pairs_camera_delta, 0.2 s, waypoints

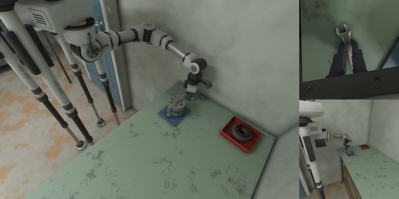R 238 -16 847, 0 67 74, -29 71 -64, 12. Base. Camera 624, 1 -68 -74

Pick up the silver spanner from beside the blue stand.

position x=-3 y=-11 z=-8 rotation rx=+0.0 ry=+0.9 rz=+0.9 grip=-12 | base forward=+0 left=+0 turn_left=+0.0
